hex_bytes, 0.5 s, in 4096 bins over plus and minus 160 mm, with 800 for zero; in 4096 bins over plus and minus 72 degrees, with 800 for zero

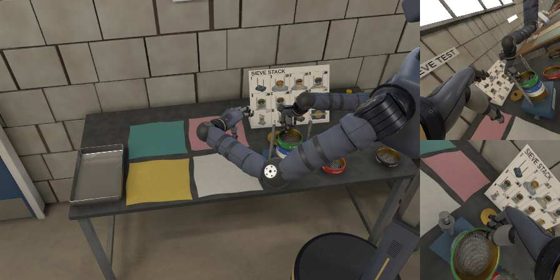R 312 1146 1257, -1 98 -20, -30 18 93, 0, tips 15 42 124, 22 54 125, 4 52 125, -12 45 120, -28 50 109. L 102 993 1120, 38 82 43, -54 58 -61, 96, tips 15 12 123, 21 -106 124, 4 -106 125, -13 -107 122, -28 -104 102. Base. Camera 1324, -2 69 72, 100 3 0

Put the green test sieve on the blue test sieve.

7FA80C82C800800800FFF8008008007FE7F37EF800800800800800800800800800800800800800800800000800800800800800800800800800800800800800800800800800800
